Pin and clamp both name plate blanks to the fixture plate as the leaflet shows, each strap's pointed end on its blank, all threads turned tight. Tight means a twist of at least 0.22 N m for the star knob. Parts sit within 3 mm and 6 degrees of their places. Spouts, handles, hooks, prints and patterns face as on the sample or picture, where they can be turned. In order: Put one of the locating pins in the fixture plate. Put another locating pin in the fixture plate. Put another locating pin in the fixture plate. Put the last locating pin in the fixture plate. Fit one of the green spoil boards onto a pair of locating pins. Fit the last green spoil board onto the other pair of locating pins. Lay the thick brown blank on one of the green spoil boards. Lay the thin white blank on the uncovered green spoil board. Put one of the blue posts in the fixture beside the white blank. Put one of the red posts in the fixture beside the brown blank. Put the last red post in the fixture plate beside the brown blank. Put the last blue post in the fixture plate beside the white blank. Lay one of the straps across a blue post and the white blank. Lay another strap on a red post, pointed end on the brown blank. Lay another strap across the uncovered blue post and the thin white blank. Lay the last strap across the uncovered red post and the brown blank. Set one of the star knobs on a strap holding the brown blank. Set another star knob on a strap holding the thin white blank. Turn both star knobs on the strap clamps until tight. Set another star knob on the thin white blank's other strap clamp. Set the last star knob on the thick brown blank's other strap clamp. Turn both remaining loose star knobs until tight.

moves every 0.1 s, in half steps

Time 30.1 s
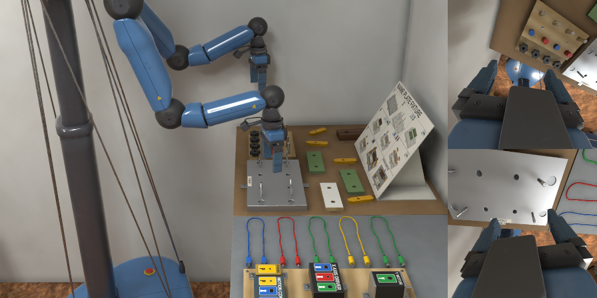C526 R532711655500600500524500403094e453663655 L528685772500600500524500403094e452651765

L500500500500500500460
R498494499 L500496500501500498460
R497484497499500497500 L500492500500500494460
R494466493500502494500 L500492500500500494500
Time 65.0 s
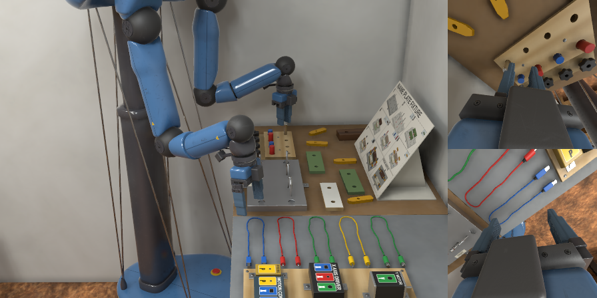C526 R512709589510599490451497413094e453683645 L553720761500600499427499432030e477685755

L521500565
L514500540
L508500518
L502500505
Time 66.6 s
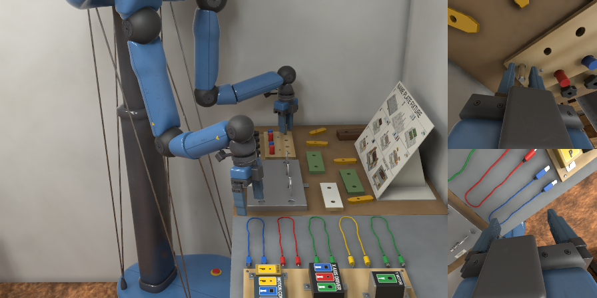C526 R512709589510599490451496413094e453683645 L555732768500600500427500432030e477685754

hold
L500500500
hold
hold
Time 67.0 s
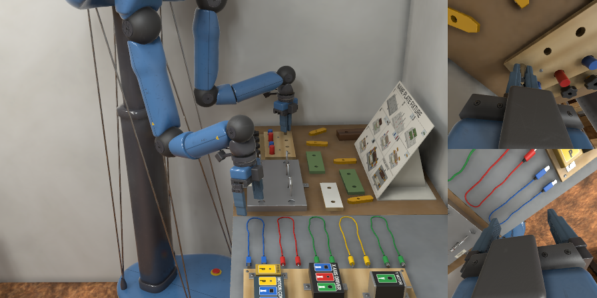C526 R512709589510599490451496413094e453683645 L555732768501600500427500432011e477685754

hold
hold
hold
L502488501
L501476498
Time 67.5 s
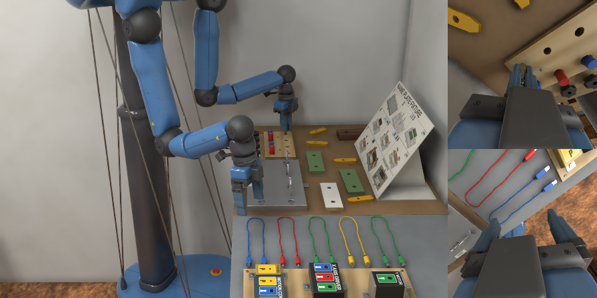C526 R512709589510599490451496413094e453683645 L555731768501600500427501432011e477685754

L495468485
L487464469500502500500
L476468443499506502500
L471474419499508502500
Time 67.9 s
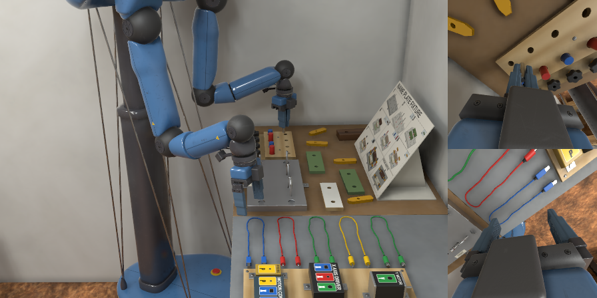C526 R512709589510599490451496413094e453683645 L552724759500600500425500434011e475685754

L467478406500508500500
L464480403498508499500
L464484403498508499500
L464484403497508501500
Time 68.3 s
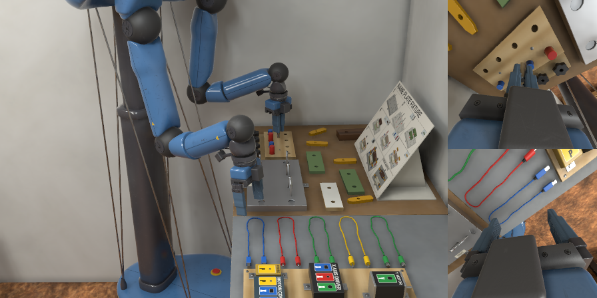C526 R512709589510599490451496413094e453683645 L544720738501600501421501439011e471684759

L465484401496508498500
L467484402495508496500
L466484399493508495500
L466484399493508495500
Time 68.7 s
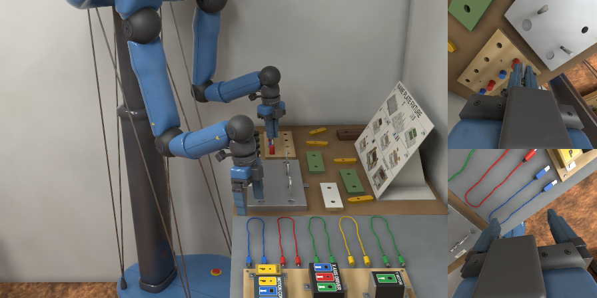C526 R512709589510599490451496413094e453683645 L537716716504600498417502444011e474684764

L468486400493508497500
L466490399494508500500
L465504401498508504500
L464522408502508505500
